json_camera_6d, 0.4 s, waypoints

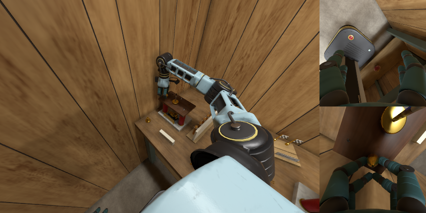R 24 -76 696, 0 71 71, -27 68 -68, 19, tips 18 -17 131, 19 18 131, -19 6 128, -19 -7 128. L -253 510 429, 21 42 89, 4 -91 42, 112, tips 19 66 131, 19 -66 131, -19 -66 131, -19 66 131. Base. Head -42 45. Camera 1373, 0 -71 -71
{"right": {"position": [0.024, -0.076, 0.696], "rotation": [0.962, 0.197, -0.189, -0.273, 0.681, -0.679], "gripper": 0.019, "thumb": [0.018, -0.017, 0.131], "index": [0.019, 0.018, 0.131], "middle": [-0.019, 0.006, 0.128], "ring": [-0.019, -0.007, 0.128]}, "left": {"position": [-0.253, 0.510, 0.429], "rotation": [-0.978, 0.054, 0.202, 0.037, -0.907, 0.419], "gripper": 0.112, "thumb": [0.019, 0.066, 0.131], "index": [0.019, -0.066, 0.131], "middle": [-0.019, -0.066, 0.131], "ring": [-0.019, 0.066, 0.131]}, "base": [0.000, 0.000, 0.000], "head": [-0.731, 0.784]}

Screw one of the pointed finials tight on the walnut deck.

{"right": {"position": [0.026, -0.065, 0.685], "rotation": [0.829, -0.392, 0.399, 0.559, 0.588, -0.585], "gripper": 0.034, "thumb": [0.018, -0.026, 0.131], "index": [0.019, 0.026, 0.131], "middle": [-0.019, 0.020, 0.130], "ring": [-0.019, -0.020, 0.130]}, "left": {"position": [-0.253, 0.510, 0.429], "rotation": [-0.978, 0.054, 0.202, 0.037, -0.907, 0.419], "gripper": 0.112, "thumb": [0.019, 0.066, 0.131], "index": [0.019, -0.066, 0.131], "middle": [-0.019, -0.066, 0.131], "ring": [-0.019, 0.066, 0.131]}, "base": [0.000, 0.000, 0.000], "head": [-0.732, 0.783]}
